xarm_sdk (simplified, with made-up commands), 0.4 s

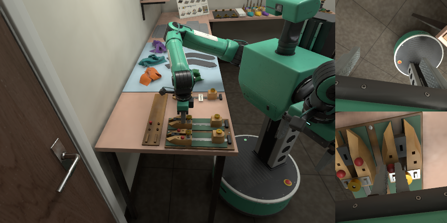R 543 -26 886, 0 0 -100, -46 -89 0, 14. L 399 399 1058, 0 0 -100, 0 -100 0, 110. Base. Camera 828 599 1492, -25 -74 -63, -93 37 -7
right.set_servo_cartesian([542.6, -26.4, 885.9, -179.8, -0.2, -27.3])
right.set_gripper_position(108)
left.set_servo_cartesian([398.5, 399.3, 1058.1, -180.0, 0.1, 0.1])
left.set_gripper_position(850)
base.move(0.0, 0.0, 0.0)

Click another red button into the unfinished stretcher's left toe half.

right.set_servo_cartesian([542.0, -26.1, 882.0, -179.8, -0.2, -27.3])
right.set_gripper_position(0)
left.set_servo_cartesian([398.5, 399.2, 1058.1, -179.9, 0.1, 0.1])
base.move(0.0, 0.1, 0.0)
